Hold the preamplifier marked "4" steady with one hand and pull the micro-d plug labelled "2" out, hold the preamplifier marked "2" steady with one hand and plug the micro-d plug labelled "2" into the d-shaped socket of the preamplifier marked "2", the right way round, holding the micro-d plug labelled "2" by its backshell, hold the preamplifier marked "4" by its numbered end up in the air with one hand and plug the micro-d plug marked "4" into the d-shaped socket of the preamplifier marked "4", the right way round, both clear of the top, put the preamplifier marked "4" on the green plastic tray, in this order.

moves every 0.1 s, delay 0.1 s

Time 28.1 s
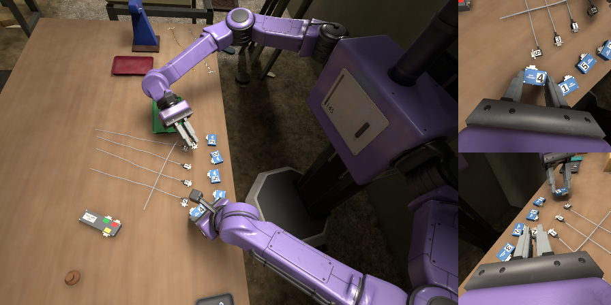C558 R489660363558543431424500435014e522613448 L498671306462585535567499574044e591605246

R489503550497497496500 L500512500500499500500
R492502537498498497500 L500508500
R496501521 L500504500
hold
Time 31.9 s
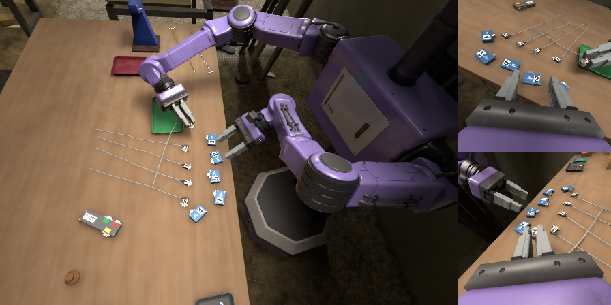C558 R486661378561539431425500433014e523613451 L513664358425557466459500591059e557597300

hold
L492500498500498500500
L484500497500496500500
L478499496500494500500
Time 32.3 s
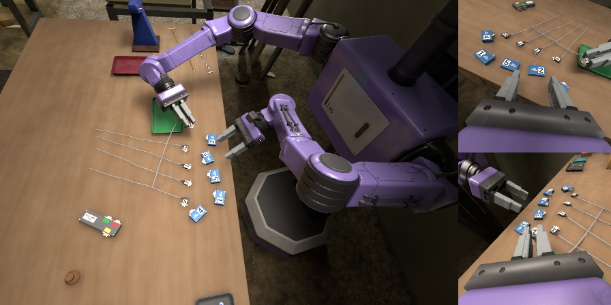C558 R486661378561539431425500433014e523613451 L512664357426557465458500591059e557598300

L479499497500495500500
L486499498500496500500
L493500499
L498500499
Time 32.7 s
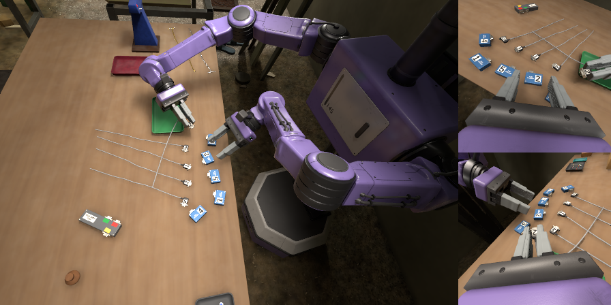C558 R486661378561539431425500433014e523613451 L505664357428557461453500588059e557599302

hold
hold
L497506498
L495512497
L492519495
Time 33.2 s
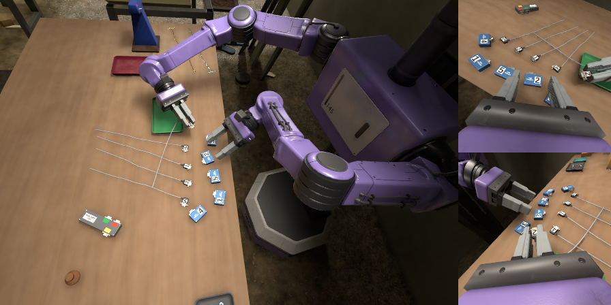C558 R486661378561539431425500433014e523613451 L505665356428557461452500588059e557600302

L491522494
L491519495
L493515496
L496508498
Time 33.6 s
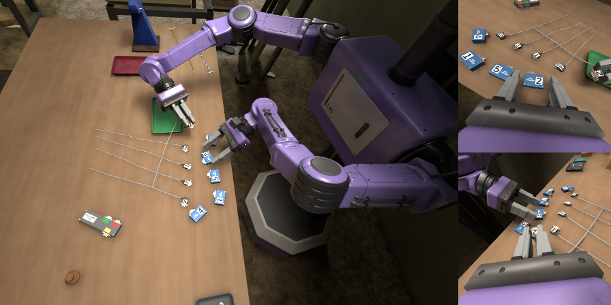C558 R486661378561539431425500433014e523613451 L502672355428557461452500588059e556605302

hold
hold
hold
L500500499500500500460
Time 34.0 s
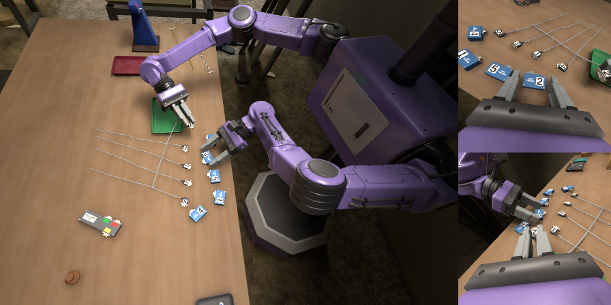C558 R486661378561539431425500433014e523613451 L501673354428557461452500588059e556606302

L500500500500500500460
L500500500500500500460
L500500500500500500490
L500499500500500500490
L500492500500501500490
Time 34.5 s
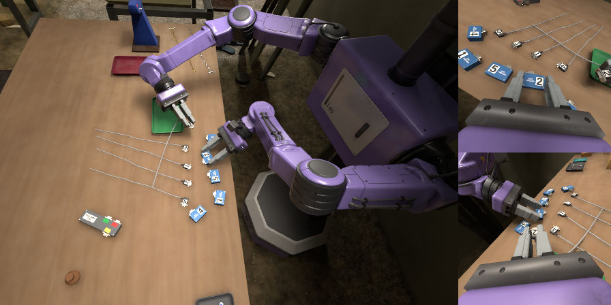C558 R486661378561539431425500433014e523613451 L501673354428557461452500588044e556606302

L500485500500502500500
L500481501500505500500
L500482502500509501500
L498485503500515501500
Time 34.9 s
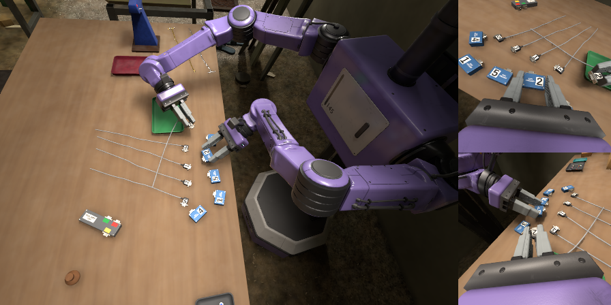C558 R486661378561539431425500433014e523613451 L501668355426557464457500590044e557602299

L498488504500520501500
L498491505500522501500
L498493505500523501500
L499494506500524501500
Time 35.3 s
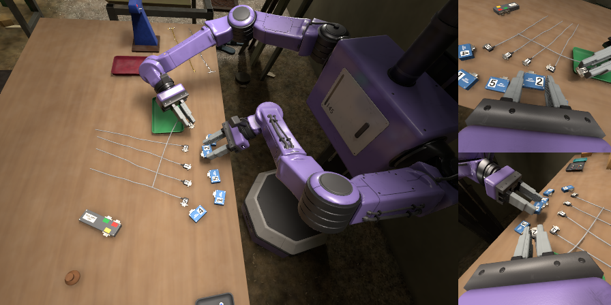C558 R486661378561539431425500433014e523613451 L500664356419556483479500598044e559601290

L499496506500524501500
L500497506501524501500
L500498505501524501500
L500498505501524501500
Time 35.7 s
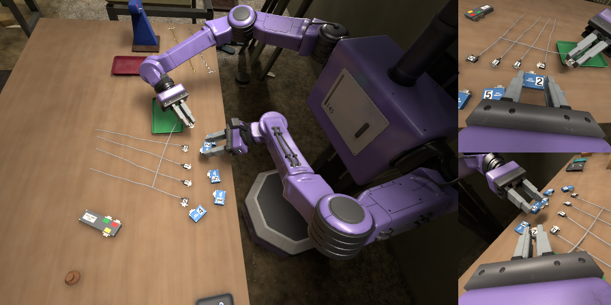C558 R486661378561539431425500433014e523613451 L500663358417556505506499600044e563603278

L501498506500524501500
R502501498 L501499506500524501500
R504501496 L502499506500524501500
R506503493 L501500505501524501500
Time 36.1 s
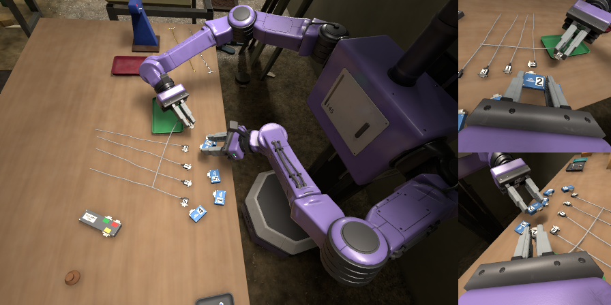C558 R486661377562539431425500433014e523613451 L500663360421555528533500594044e567605269

R509503491 L502500505501524501500
R511504489 L502500504501524501500
R512503488 L502500504500524501500
R512503488 L502500504500522501500
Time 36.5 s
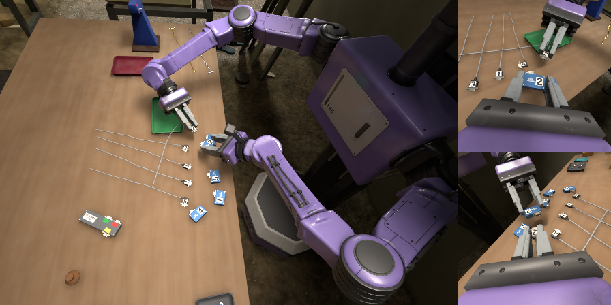C558 R489663374561539431425500433014e524614452 L501663362431554549558500582044e572605263

R510502489 L502501504500520501500
R508501491 L502500503501515500500
R506500494 L501500501500511500500
R504500496 L501499501500506500500
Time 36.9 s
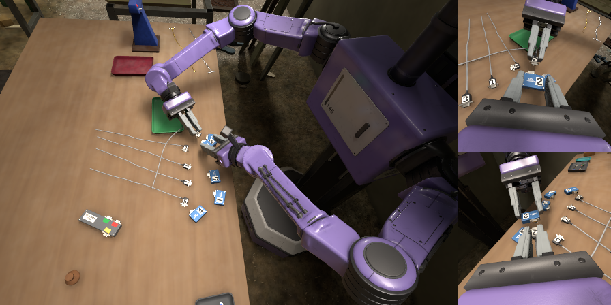C558 R492663370562539431426500433014e524614453 L502663363442553562572500569044e573601263

hold
hold
hold
R502500497499503500500
R505500494498505500500
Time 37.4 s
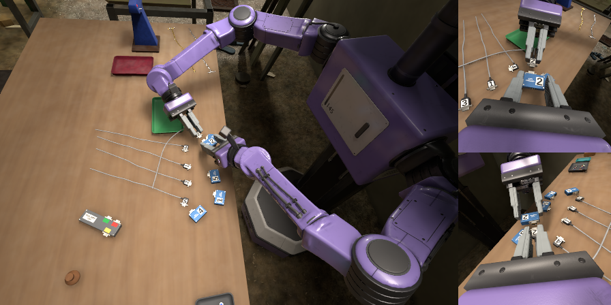C558 R493663370561539431425500433014e524614453 L502663363443553563574500567044e572599263

R506500493498505500500 L500500500
R506499493
R504500495 L499500501
R504500496 L499500501501501500500
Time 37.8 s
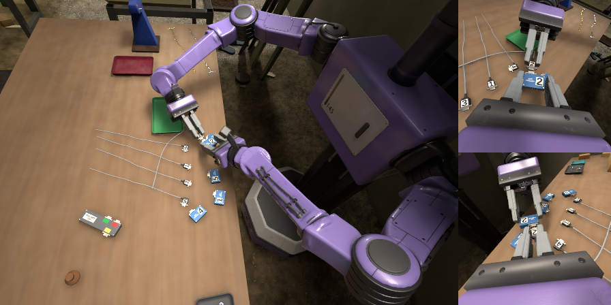C558 R494663368558538428422499437014e525615456 L502663363443553563574500567044e572599263

R505499498 L499500502
R506499500
R508499502 L499499502500500501500
R508499502499499499500
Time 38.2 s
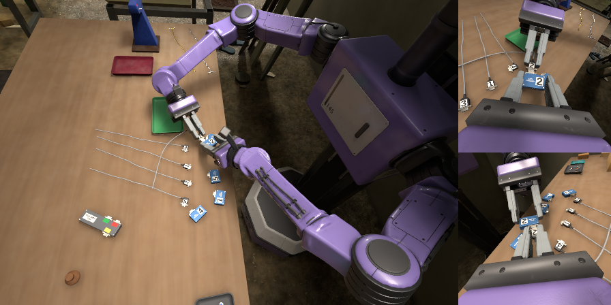C558 R495663368557538427422499438014e526614457 L502663363444553564575500566044e572599263

R507499502
hold
hold
R505500499
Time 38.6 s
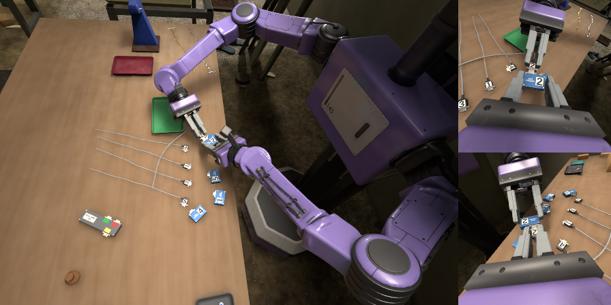C558 R496663369557538427421498438014e526614458 L503663364444553564575500566044e572599263

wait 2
R504500498500496499500
R503500497500494499500
R502500495500493499500
R502500494500494498500 L495500500
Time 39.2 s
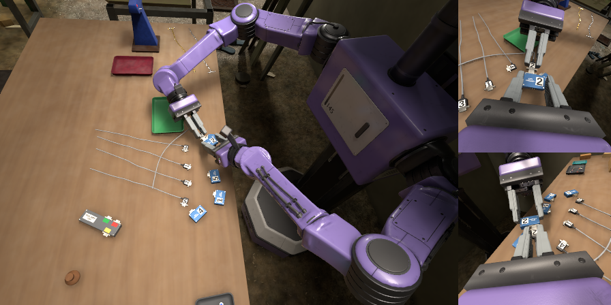C558 R495663368559538429424499435014e525614456 L502663364444553564575500566044e572599263

R504500492499495498500 L495500501501500501500
R506500491499496498500 L495499504
R507499490 L495498505501501502500
R509499490499497499500
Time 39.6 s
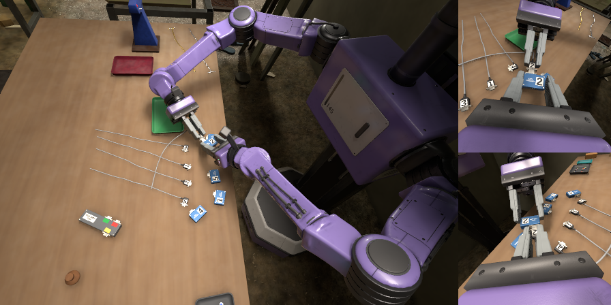C558 R495663367563538432426499432014e524615453 L502663363443553563575500567044e572599263

R509499491500498500500 L496498506
R509499491500499501500 L496498507502502502500
R509500492498500498500
R509500492495501495500
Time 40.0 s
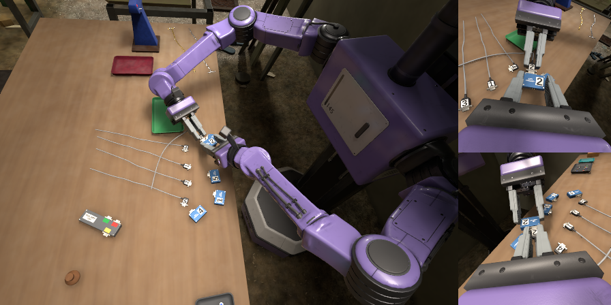C558 R495663367562540432427499432014e524614453 L502663363443553563575500567044e573600263

R509500492496501496500
R508499493498501498500 L495499507
R506499494500500500500 L497499505501501502500
R504499496500500500500 L498500502501500501500
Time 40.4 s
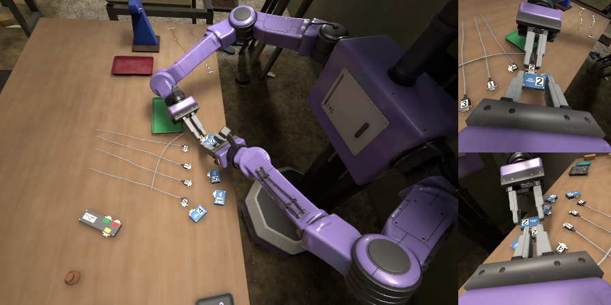C558 R496663367561537430425499434014e524615454 L502663363444553564575500566044e573600263

R501500499500500500500 L499500500500499500500
R498500502500500500500 L500501499500499499500
R497500503 L500501498
L501501498500499499500
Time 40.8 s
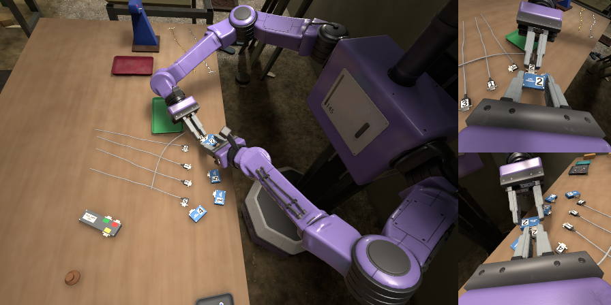C558 R495663367561537430425499434014e524615454 L502663363443553563575500567044e572599263

hold
hold
R499500501500500500514 L501500499
L500500499500500500500
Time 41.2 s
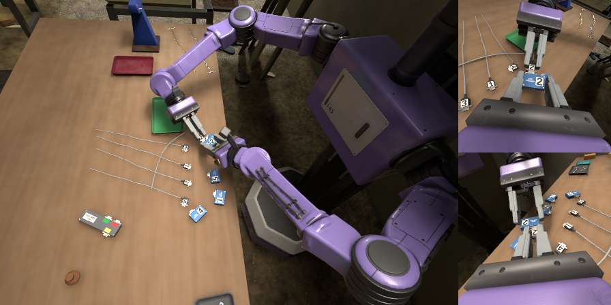C558 R495663367561537430425499434016e524615454 L502663363443553563574500567044e572600263

R500500500 L500500500
R501500500
R499499501 L500500500500497500500
R496497505 L499500499500493500500
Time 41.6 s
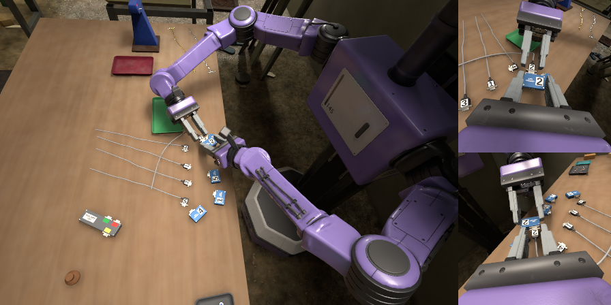C558 R495663367561537430425499434028e524615454 L502663363443553563574500567044e572600263

R492495508 L499500498500487500500
R490493511 L499500497500483500500
R486491515 L499499496500479500500
R484488518 L500500495500477499500
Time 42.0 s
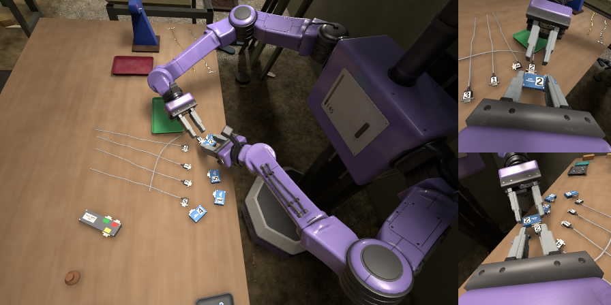C558 R492661370561537430425499434028e524614454 L501663362433553552562500579044e572605262

R482486520 L500500495500476499500
R482485521 L500500495500476499500
R483486518 L500500495500476500500
R485487516 L501500495500476500500
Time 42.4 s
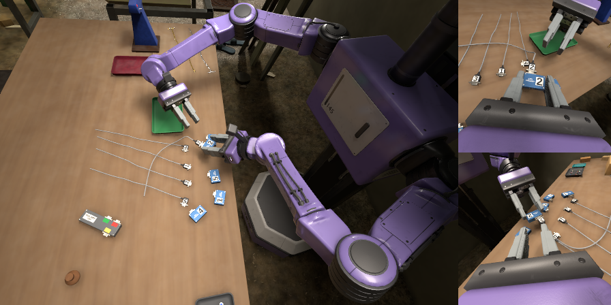C558 R486657377561537430425499434028e524612453 L501663360422554533538499592044e569608267

R488489512 L501501495500476500500
R491491510 L501501495500476499500
R494494507 L501501495500476499500
R496496505 L502502495500476499500
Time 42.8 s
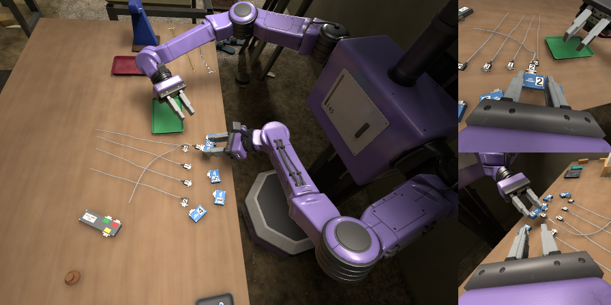C558 R483653381561537430425499434028e523611452 L501664359417555511512498599044e564607275

L502502495499476499500
R499498501 L503503495499476499500
L503503494499476499500
L504504494500476499500
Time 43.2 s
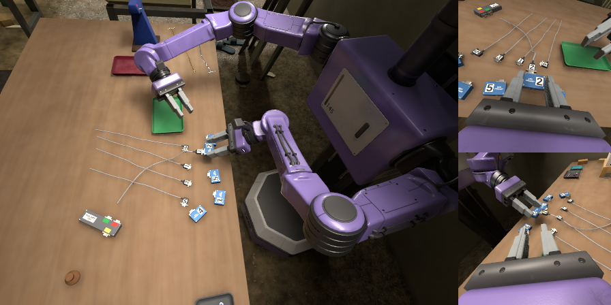C558 R482653382561537430425499434028e523611452 L502665357418555488484499599044e560605286

L504504495500476499500
L505505495500477499500
L505507496500478499500
L504509496500480499500
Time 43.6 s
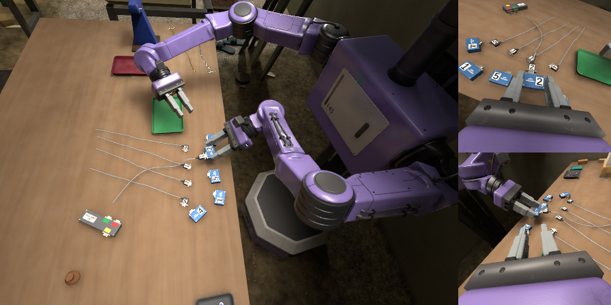C558 R482653382561537430425499434028e523611452 L503666355425556466459499591044e557604297

L503512497500485500500
L502514498500490500500
L502515499500495500500
L501513500
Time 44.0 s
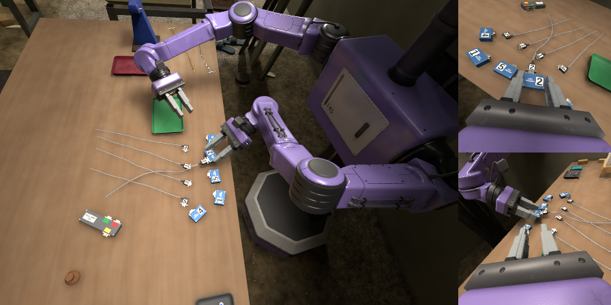C558 R482653382561537430425499434028e523611452 L504671354430556456446499584044e556606303

L501509500
hold
hold
hold
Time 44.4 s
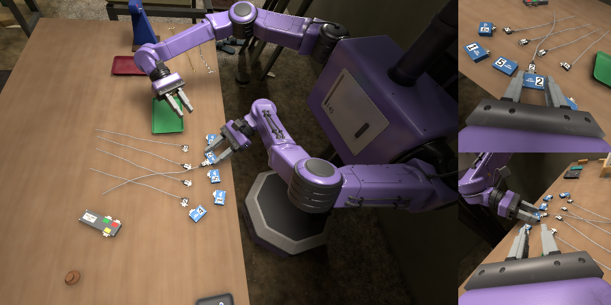C558 R482653382561537430425499434028e523611452 L504673354431557455446499584044e556608303

R500500500500500500504 L500500500500500500515
hold
hold
hold
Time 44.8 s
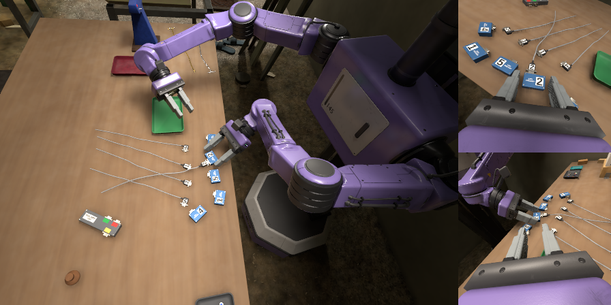C558 R482653382561537430425499434032e523611452 L504673354431557455445499584059e556608303

hold
R500500499500502500500 L502495501
R500501497501504500500 L505488503
R501502495502507501500 L508479502502499498500
R501502493503511501500 L510474497504498495500
R501502491504515501500 L509475488507497492500
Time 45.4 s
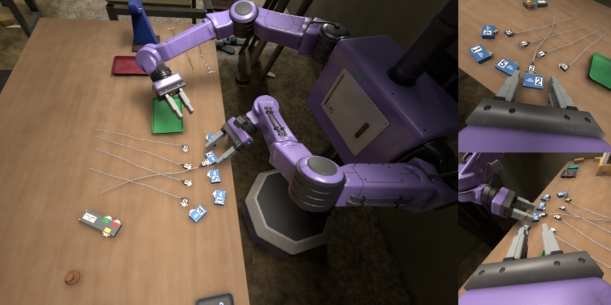C558 R482654380556539427421500439032e525611455 L506668355432559456445499584059e556604302

R501503490504517501500 L505480477510496488500
R501504489505519501500 L501486470513495486500
R501504489505519502500 L498490465515494484500
R501504489505519502500 L497494463515494483500
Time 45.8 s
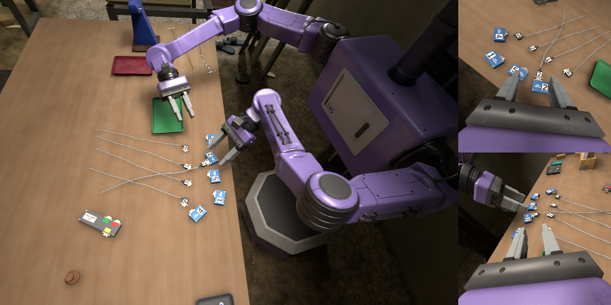C558 R483655377540544420410502456032e529610464 L507662347444573461441497580059e559603288

R501504489505519502500 L496497462515494483500
R501505489505519501500 L495499462515494483500
R501506489505520501500 L495500462516494484500
R500506489505520501500 L494501461516494484500
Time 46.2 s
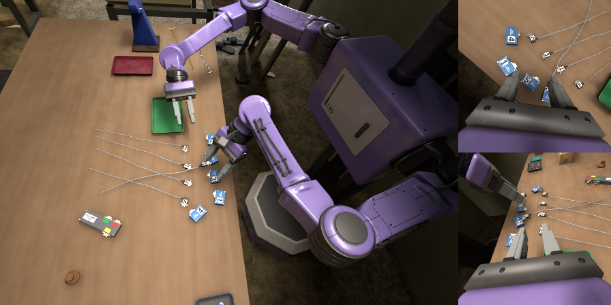C558 R483657373522549416403503477032e534609471 L505661334463589472435496576059e564608275

R500507489505520502500 L495501462515494483500
R500507489505519502500 L494502462515494483500
R501509489505518502500 L494502462515494483500
R500509489504517502500 L495505464515495484500
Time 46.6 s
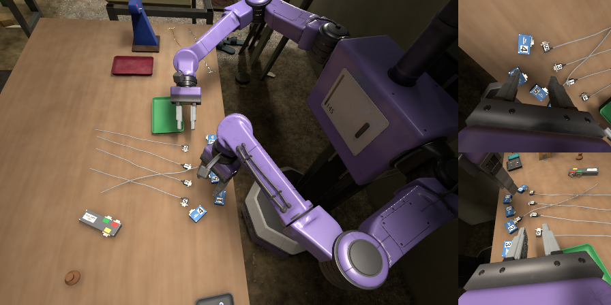C558 R483659369502555416400502499032e537608475 L503662321483598486429497570059e569611267

R500509489503514501500 L496507468513495486500
R500510490502511501500 L497510475510496489500
R500511492502507500500 L498513483507497492500
R500510494501504500500 L498512490
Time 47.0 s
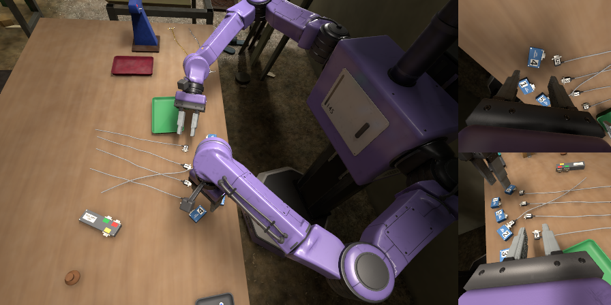C558 R483663366489557419401500513032e537606475 L502665312498600499425499567059e571613264

R500505497
hold
hold
hold
